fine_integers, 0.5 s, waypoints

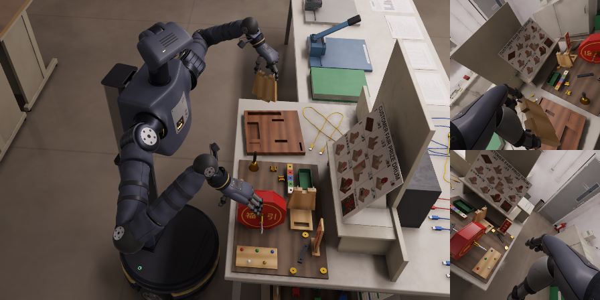R 442 -301 408, 0 0 -100, 97 26 0, 96, tips 15 -12 123, 21 106 124, 4 106 125, -13 107 122, -28 104 102. L 352 411 394, 1 -1 -100, -98 22 -1, 58, tips 16 3 124, 15 -95 126, 6 -45 62, -10 -43 56, -22 -41 51. Base. Camera 634 -1111 1535, -20 66 -73, 95 31 2
44173,-30082,40800,-19092,-24945,-8,9600,1494,-1207,12305,2111,10568,12423,396,10635,12532,-1254,10671,12162,-2815,10437,10222,35240,41058,39364,19630,-24486,234,5835,1564,327,12443,1550,-9524,12556,642,-4493,6247,-977,-4319,5586,-2175,-4130,5075,0,0,0

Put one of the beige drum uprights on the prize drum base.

44165,-30079,40808,-19094,-24945,-6,9600,1492,-1200,12307,2113,10562,12425,393,10631,12533,-1256,10666,12164,-2816,10434,10224,38638,52930,23124,23937,-19601,2373,4312,1618,-3271,12342,1737,-5964,12359,639,-4495,6239,-1000,-4261,5563,-2117,-4084,5105,5,2,-2
